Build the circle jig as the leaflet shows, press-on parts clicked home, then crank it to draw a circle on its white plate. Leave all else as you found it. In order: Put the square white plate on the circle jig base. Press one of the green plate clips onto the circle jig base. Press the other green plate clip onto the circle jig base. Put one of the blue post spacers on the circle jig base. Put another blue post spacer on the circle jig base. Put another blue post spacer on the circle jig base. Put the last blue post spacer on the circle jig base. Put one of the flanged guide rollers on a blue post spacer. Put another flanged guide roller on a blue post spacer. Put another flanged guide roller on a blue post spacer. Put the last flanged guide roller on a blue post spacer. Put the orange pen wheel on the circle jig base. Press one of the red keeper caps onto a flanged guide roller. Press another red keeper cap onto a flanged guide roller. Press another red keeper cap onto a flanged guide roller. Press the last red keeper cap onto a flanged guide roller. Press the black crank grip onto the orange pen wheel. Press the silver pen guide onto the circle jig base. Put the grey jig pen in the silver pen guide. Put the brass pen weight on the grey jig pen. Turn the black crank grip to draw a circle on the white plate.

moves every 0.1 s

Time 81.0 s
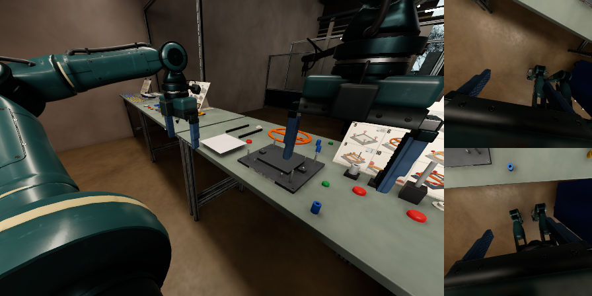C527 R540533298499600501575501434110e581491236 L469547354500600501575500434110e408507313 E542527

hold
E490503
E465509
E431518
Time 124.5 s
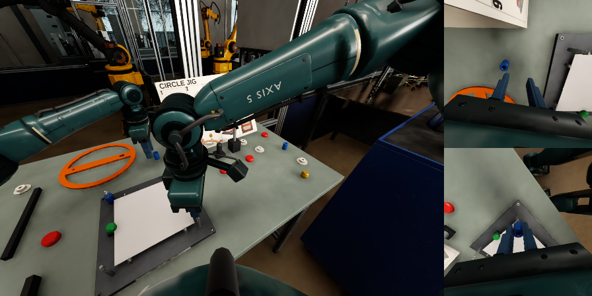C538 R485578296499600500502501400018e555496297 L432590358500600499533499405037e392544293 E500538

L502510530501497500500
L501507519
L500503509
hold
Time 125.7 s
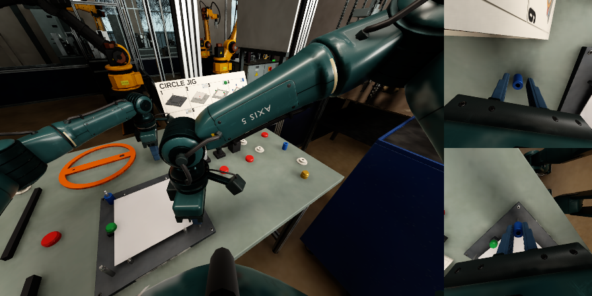C538 R485588296499600500502501400018e553500300 L432600365500600500535500406037e399548298 E500538

R500524499
R500520499
R500514499
R500507499
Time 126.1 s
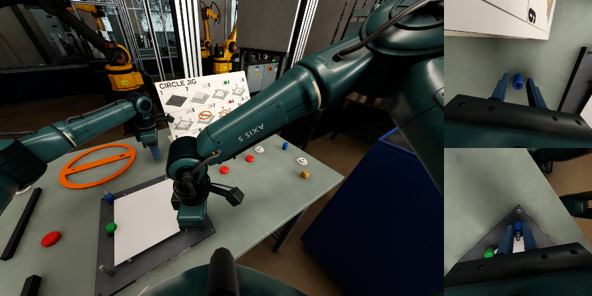C538 R485596296499600501502501400018e550503302 L432600365500600500534500406037e399548298 E500538

hold
hold
R500501499499500500518 L500500500500500500464
hold
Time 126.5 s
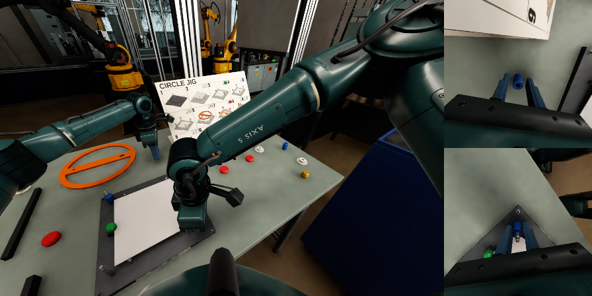C538 R485596296499600500502500400027e550504302 L432600365500600500535500406030e399548298 E500538

hold
hold
hold
hold
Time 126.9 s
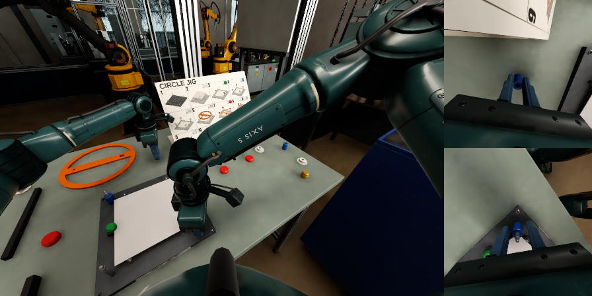C538 R485596296499600500502500400036e550504302 L432600365500600500535500406019e399548298 E500538

R500497501e498495498 L500498500
R500486501501500500500e502490495 L500488500
R502473501e510487493 L501478497
R513465502500501500500 L508477484500499500500
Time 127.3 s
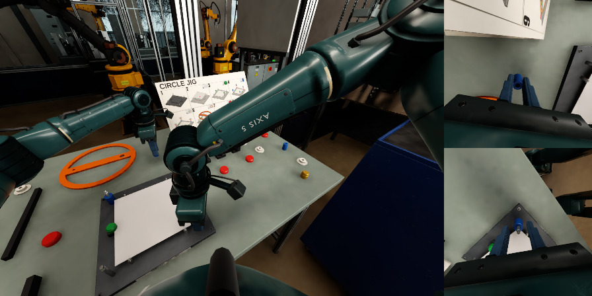C538 R486588296499600501501501400036e552501300 L433594364500600500535500406019e399546298 E500538

R525464503500502500500 L516480471500498500500
R539477505500504500500 L520486462500497500500e484496488
R549492506500505499500 L522491457500497500500e485497488
R554501507500505499500 L523494455499497500500e488499490
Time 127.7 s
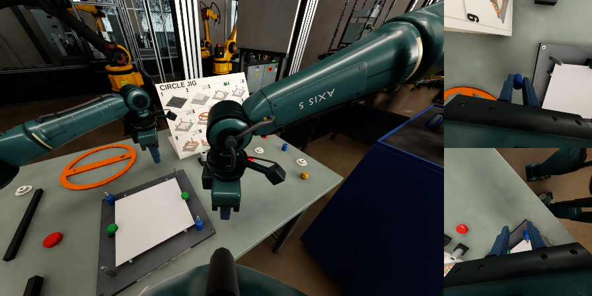C538 R504581299499600501495501400036e570496296 L442589347500600501538501408019e392545293 E500538

R554503507500505500500 L523495456e492500493
R555503507499506500500 L524494456499497500500e494499495
R555503507500506499500 L524494455499497500500e495499496
R554503507500505499500 L523494455499497500500e497498498
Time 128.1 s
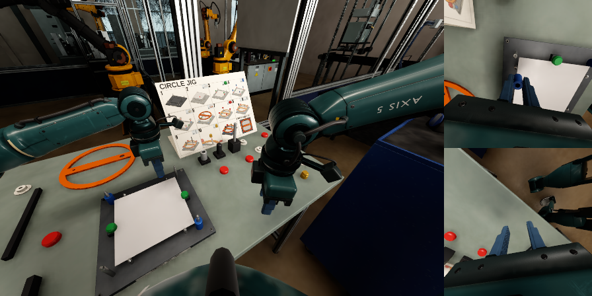C538 R528582302499600501487501401036e594499287 L452586328500600501542501409019e389544290 E500538

R554503508500505499500 L523493456499497499500
R555504508500506499500 L524493455499497500500
R555503507500505499500e546532467 L524493455499497500500
R555503507500505499500e544542466 L524494455499497500500
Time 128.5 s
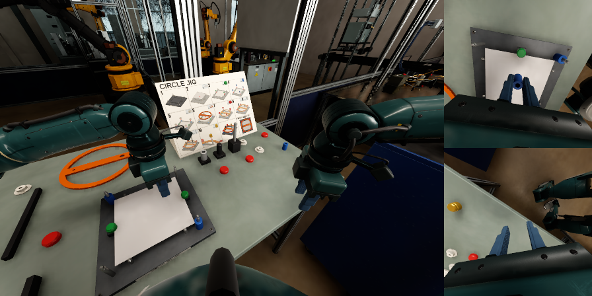C538 R552583305499600501479501402036e616509273 L463582308500600500546500411019e391542292 E500538

R555503508500506499500e536539464 L524494456499497500500
R555503508500506499500e528535463 L523494458500497500500
R555503508500505499500e522535465 L521494460
R556503508500505498500e516530468 L517495467499498499500
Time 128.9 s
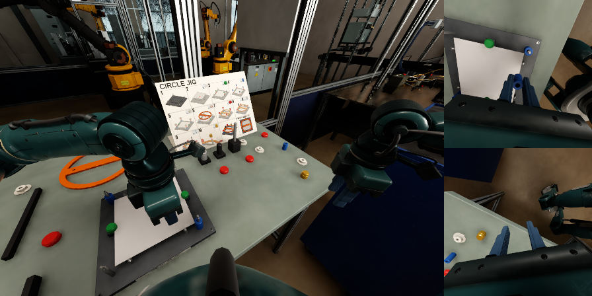C538 R576584308499600501471500404036e629526257 L472580290500600500549500413019e398540298 E500538

R556503508500506498500e511522470 L512497478
R555503508500506499500 L506499489
R556502508500505499500
R556503508500505499500
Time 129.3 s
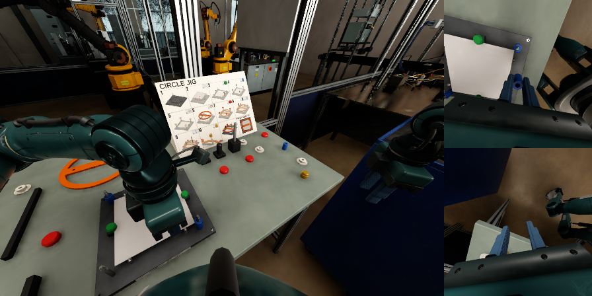C538 R600585311500600501463500407036e633536244 L475579286501600499550499413019e402538300 E500538

R556503508500506499500
R556503508500506499500
R555502507500505499500
R555502507500505498500
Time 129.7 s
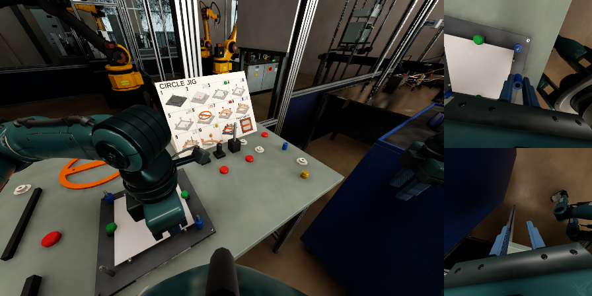C538 R624587313500600500455500411036e634540240 L475579286501600499550499413019e402538300 E500538

R552502507500505499500
R542502507500504499500
R529501505500503499500
R515499503
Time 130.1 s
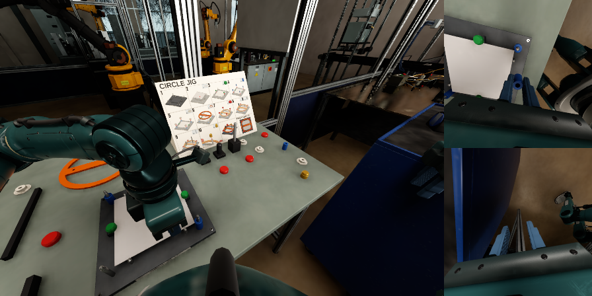C538 R640588315500600500450500413036e634539241 L475579286501600499550499413019e402538300 E500538

hold
R501500501
hold
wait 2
B500500503
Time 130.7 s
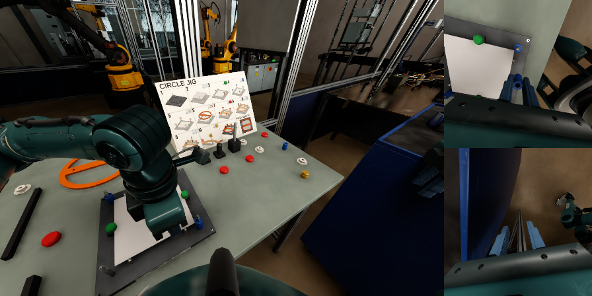C538 R641588316501600500450500413036e634539241 L475579286501600499550499413019e402538301 E500538

B501500513
B503501528
L500500500 B504501542
B504501553
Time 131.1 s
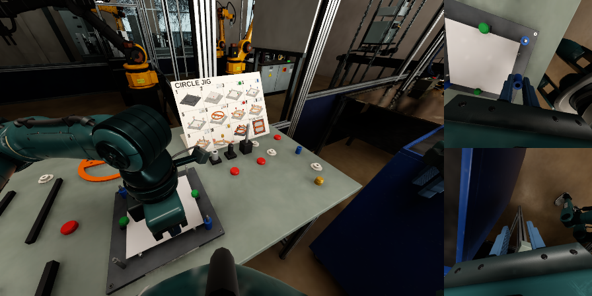C538 R641588316501600500451500413036e634539238 L475579286501600499550499413019e404538302 E500538

B505502562
B506502568
B506502572
B506502572
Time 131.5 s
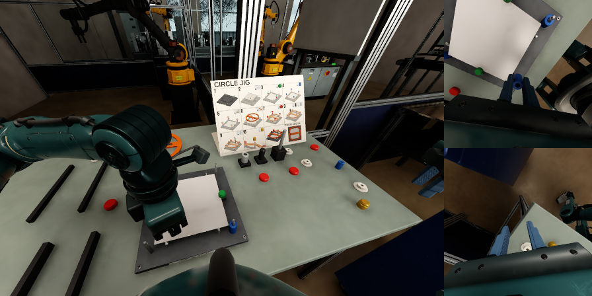C538 R641588316501600500451500413036e635539237 L475579286501600499550499413019e405538303 E500538

B506502569
B506501563
B505501555
B503501543
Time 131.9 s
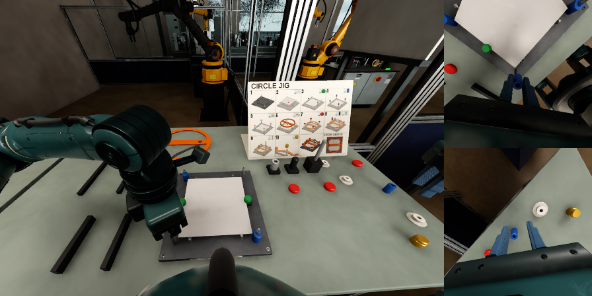C538 R641588316501600500450500413036e634539239 L475579286501600499550499413019e404538302 E500538

B502501531
B501500516
hold
hold
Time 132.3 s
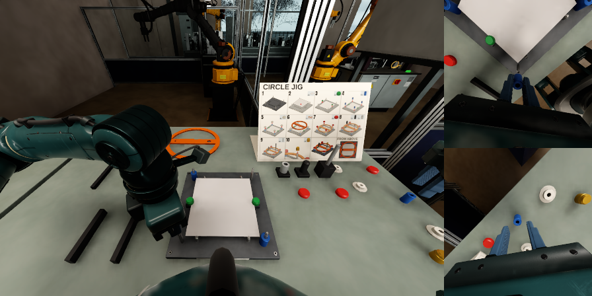C538 R641588316501600500450500413036e634539241 L475579286501600499550499413019e402538300 E500538

hold
hold
hold
hold
R500507500 L502506501
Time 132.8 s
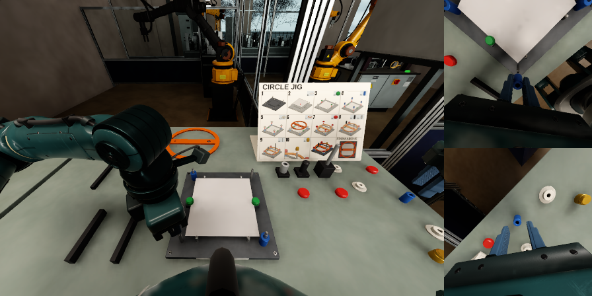C538 R641588316501600500451500413036e634539241 L475579286501600499550499413019e402538301 E500538

R500515499 L503511502
R501521499500501500500 L502512502
R501522499 L501511501
R500519500 L500514500
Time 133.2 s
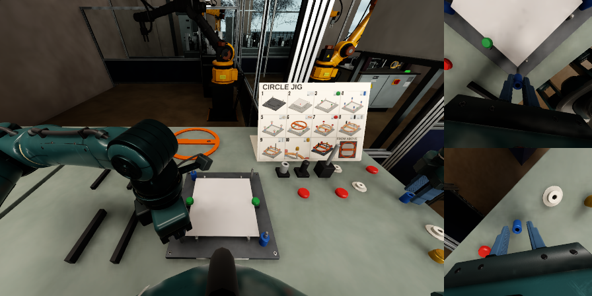C538 R641597315501600500450500414036e634540241 L476585287501600499550499413019e403541301 E500538

R499514500 L500518500
L499522500
R500501500 L499524499
L499520499
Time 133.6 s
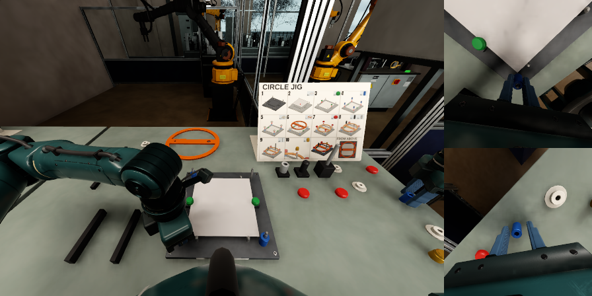C538 R641600315501600500450500414036e634540241 L476594286501600499550499413019e402547300 E500538

R500500500 L499514499
L499508499
L499503499500500500500
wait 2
L500500500
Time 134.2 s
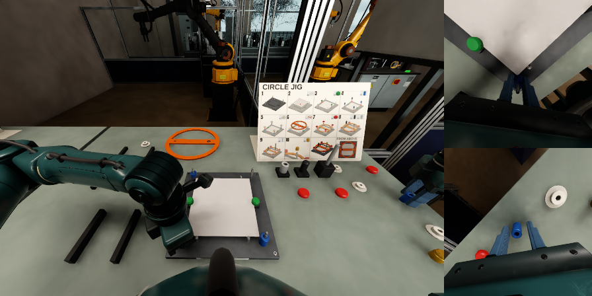C538 R641600315501600500450500414036e634540241 L476597286501600500550499413019e402549300 E500538

hold
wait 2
R500500500500500500463 L500500500500500500522
hold
hold
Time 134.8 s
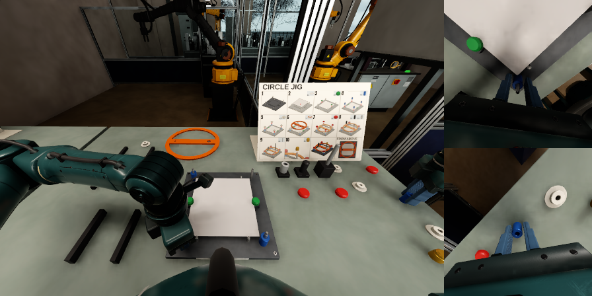C538 R641600315501600500450500414019e634540241 L476597286501600499550499413032e402549300 E500538

hold
hold
hold
R500495500 L499496500
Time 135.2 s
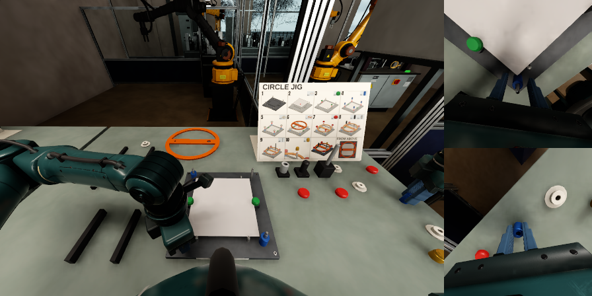C538 R641599315501600500450500414018e634540241 L476596286501600499550499413041e402549300 E500538

R500484500 L499485500
R494477501500498500500 L498473502
R477478504500494500500 L495464506500498500500
R460483507500490500500 L490466516501495499500
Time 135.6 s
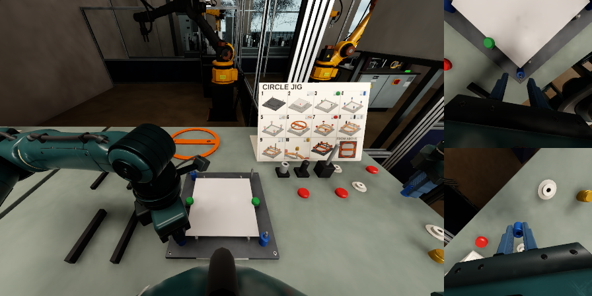C538 R634591317501600500455501411018e634539241 L474584289501600500552499415041e401543300 E500538

R451489509500487500500 L482483530502491499500
R449494509499487501500 L475499540502489499500
R449495509500487501500 L473506544502488499500
R449495508500487500500 L473507544502487499500
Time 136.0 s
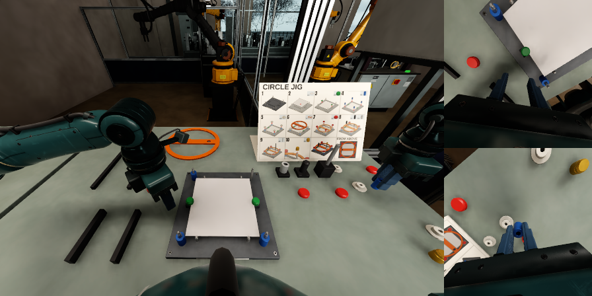C538 R612587320501600500474501403018e633536247 L464583306503600503566501425041e391542292 E500538

R448495508500486501500e494484522 L473507544502487499500
R449495509500486501500 L472507545503487499500
R450495509500487501500 L472506545503487499500
R449495508500487501500 L473506544503487499500
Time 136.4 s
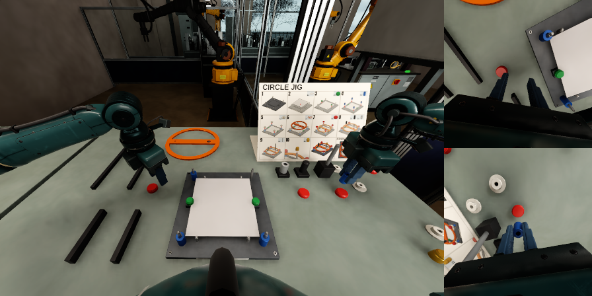C538 R589585324500600500495500400018e629530259 L451586325503600507579501439041e385545286 E500538

R448495509500487500500 L473507545503487499500
R449495509500487500500e480484534 L473507545503488499500e500499498
R449495509500487501500e478484533 L473507545503488499500
R449494508500487501500e475483532 L473506545504487499500
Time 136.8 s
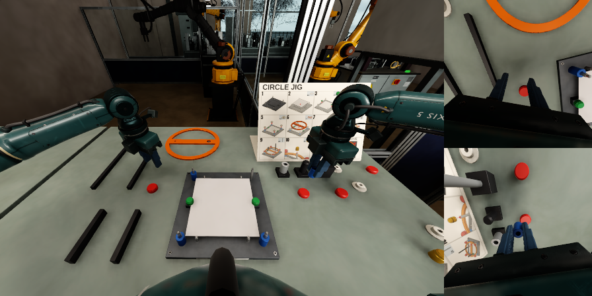C538 R566583328500600500515500401018e621523274 L439589345503599511589502455041e385545286 E500538

R450494508500487501500 L474506544503487499500
R450495509500486500500 L474506544503487499500
R449495509500486500500 L474506545503487499500
R449495509500487501500 L473506545503488499500
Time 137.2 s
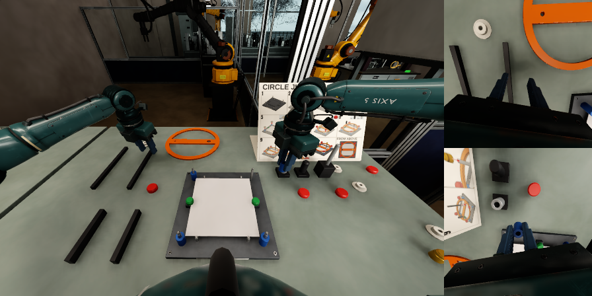C538 R544580332500600500535500406018e607517288 L426591364502599515596502474041e389546290 E500538

R450495508500487501500 L473506545503488499500
R456495507501489501500e466493521 L474506545504487499500
R467496505501491500500 L475506545504487499500
R479497504500494500500 L477505540503489500500
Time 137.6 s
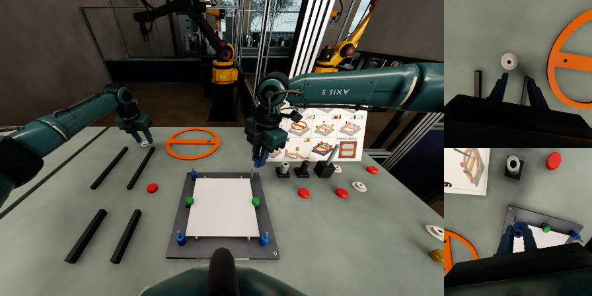C538 R527579335500600500549500413018e593515298 L414594383501598519600501493041e399546298 E500538

R491500502 L484503530502492500500
R498500500 L490502520502495500500
hold
L500500503
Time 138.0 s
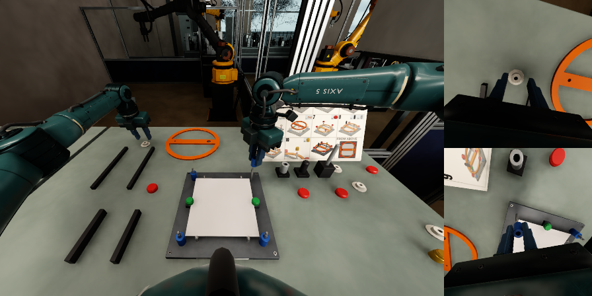C538 R525579335500600500550500413018e590515299 L410595390500598521600501499041e408545304 E500538

hold
hold
hold
R500506502
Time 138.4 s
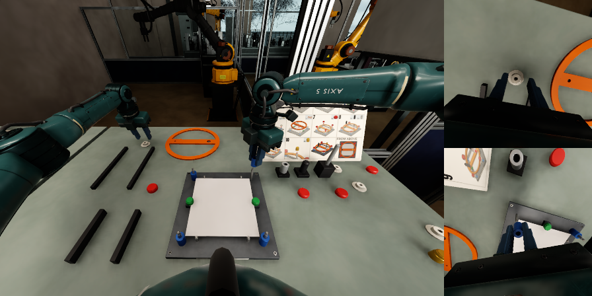C538 R525579335500600500550500413018e590515299 L410595390499598521600501499041e408545304 E500538

R500512503501500499500
R499513502
R499511500
R500514500
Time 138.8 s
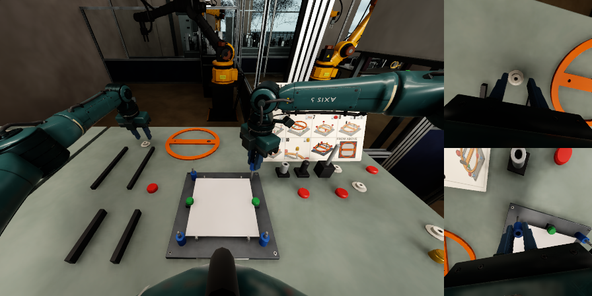C538 R525584336501600501550501413018e590517300 L410595390499598521600501499041e408545304 E500538

R500518500
R500522500
R500524500
R500521499
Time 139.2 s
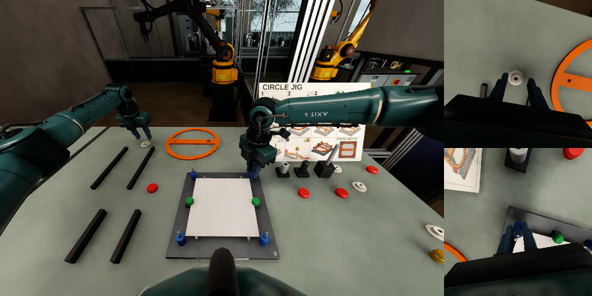C538 R525594336501600501550500413018e589522302 L410595390499598521600501499041e408545304 E500538

R500515499
R500507500
hold
hold
R500500500
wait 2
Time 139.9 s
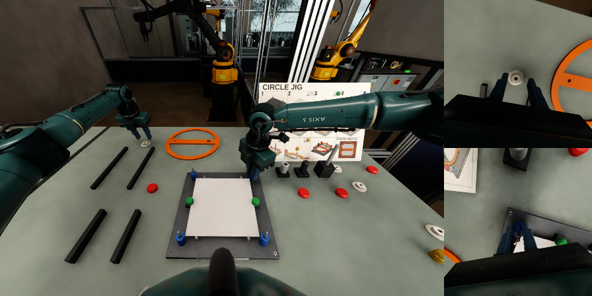C538 R525596336501600501550500413018e589523302 L410595390499598521600501499041e408545304 E500538

hold
R500500500500500500523
hold
hold
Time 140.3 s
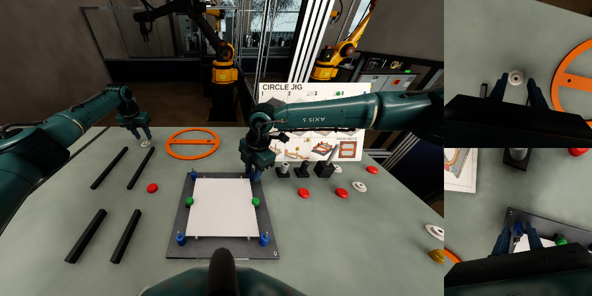C538 R525596336501600501550500413036e589523302 L410595390499598521600501499041e408545304 E500538

hold
hold
R500490500
R500477500
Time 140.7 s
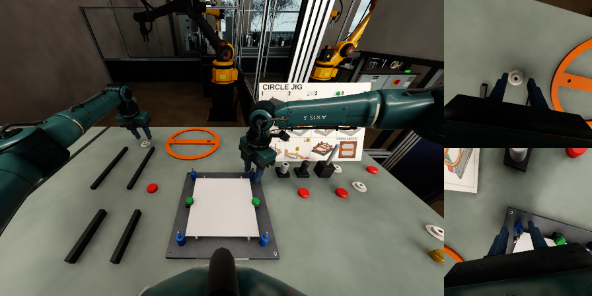C538 R525593336501600501550501413041e589523302 L410595390499598521600501499041e408545304 E500538

R502463501
R507454502
R515453503
R524456504
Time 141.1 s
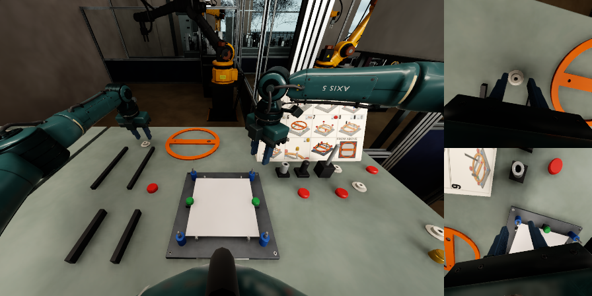C538 R530574337500600501550501413041e593516298 L410595390499598521600501499041e408545304 E500538

R535465506e520488482
R544474507e524492480
R549484508
R551493509
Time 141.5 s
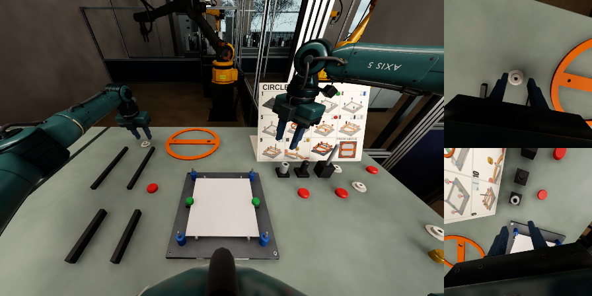C538 R549564340500600501550501413041e603513290 L410595390499598521600501499041e408545304 E500538

R552498509
R552500509
R553500508
R552500508e516506484
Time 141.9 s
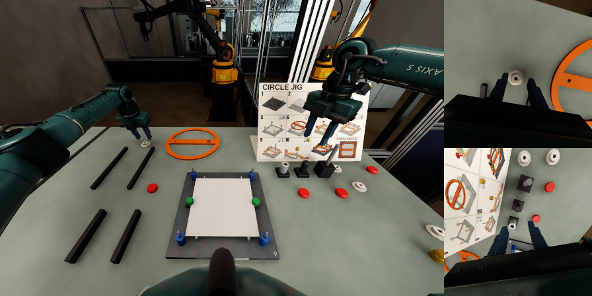C538 R573564344500600501550501413041e613517282 L410595390499598521600501499041e408545304 E500538

R552502509e513505486
R552504509e511507489
R550511508499501500500e510509491
R548519508
